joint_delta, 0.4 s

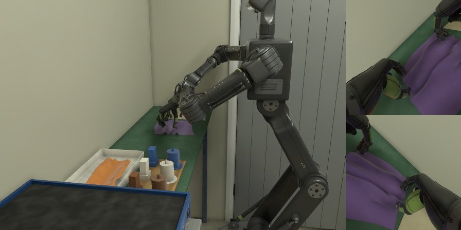R joints 84 59 -112 115 37 -50 74, 470 -238 42, -2 0 -100, 99 11 -2, 40, tips 15 20 124, 24 75 125, 7 75 125, -10 40 66, -22 39 59. L joints 56 13 -78 98 24 -84 70, 473 -47 45, -1 -1 -100, -99 17 1, 41, tips 15 -18 124, 23 -74 125, 6 -75 125, -10 -40 66, -22 -40 59. Torso joints 479. Base. Camera 165 1433 532, 18 -94 -28, -98 -18 -2

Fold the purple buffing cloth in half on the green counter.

R496503500503494501503485t500507500i500491500m500491500r500500500l500500499 L489504494527485485516485t500492500i500508500m500509500r500500501l500500500 B500500500
